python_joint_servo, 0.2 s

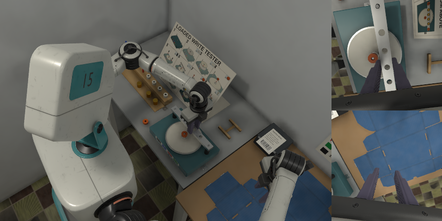R joints 123 53 -118 87 -71 90 -126, 497 -349 1041, 1 1 -100, -43 -90 -1, 40. L joints 95 14 -97 81 -84 85 -19, 493 28 932, 0 0 -100, 100 8 0, 27. Torso joints 367. Base. Camera 41 -422 1997, 31 46 -83, 85 -53 2
right.servo_j([2.140, 0.928, -2.059, 1.511, -1.236, 1.567, -2.191])
right.gripper.move(0.040)
left.servo_j([1.657, 0.237, -1.696, 1.405, -1.468, 1.481, -0.334])
left.gripper.move(0.027)
torso.move(0.367)
base.move(0.000, 0.000, 0.000)

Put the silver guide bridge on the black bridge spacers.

right.servo_j([2.141, 0.928, -2.060, 1.514, -1.237, 1.566, -2.189])
left.servo_j([1.660, 0.244, -1.696, 1.418, -1.468, 1.485, -0.333])
left.gripper.move(0.000)
